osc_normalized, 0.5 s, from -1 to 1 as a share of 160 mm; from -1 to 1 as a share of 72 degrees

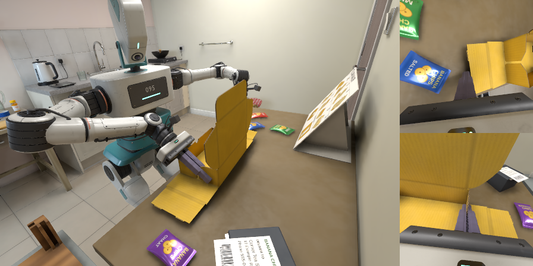R 545 -129 45, 81 10 -58, 10 -99 -5, 2. L 449 252 25, 20 -40 -89, 9 -90 42, 0. Camera 849 -502 451, -59 67 -45, 78 63 -7

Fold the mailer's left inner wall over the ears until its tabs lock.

[0.000, 0.000, -0.107, -0.034, -0.005, 0.000, 1.00, 0.019, -0.182, 0.197, -0.015, -0.008, 0.001, 0.77]
